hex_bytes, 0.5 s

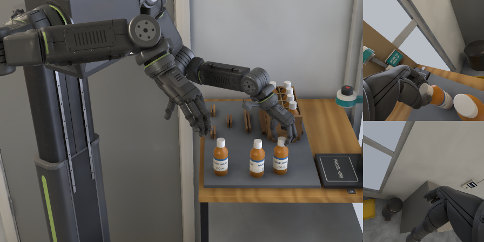R -6 575 1011, 0 100 0, 82 0 -57, 81, tips 13 -10 103, 18 89 104, 3 90 105, -11 90 102, -24 88 86. L 281 916 1477, 2 100 -1, -86 2 52, 18, tips 12 -25 104, 20 -56 105, 5 -55 104, -8 -34 50, -18 -33 45. Base. Camera 1044, -2 49 87, 100 3 0

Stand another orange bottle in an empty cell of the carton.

8008008008008008000008008008008008008008008008008008008008008008006B888B4837FC7FC78BF6C8037F37F78008008008008008008027EF7E17FB7F47EB800800800
